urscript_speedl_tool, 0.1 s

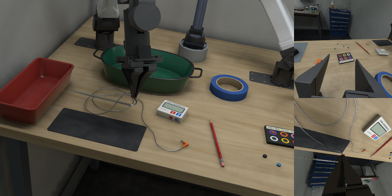R 18 490 761, 13 89 -43, 95 2 32, 3. L 491 437 830, -47 34 -82, -85 7 51, 75. Camera 579, 6 55 83, 99 -10 0

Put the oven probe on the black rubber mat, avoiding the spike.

speedl(in_tool([0.021, -0.069, 0.174, -0.05, 0.14, -0.03]), a=5) # right
rq_move(255) # right
speedl(in_tool([0.000, 0.000, 0.000, 0.00, 0.00, 0.00]), a=5) # left
rq_move(0) # left
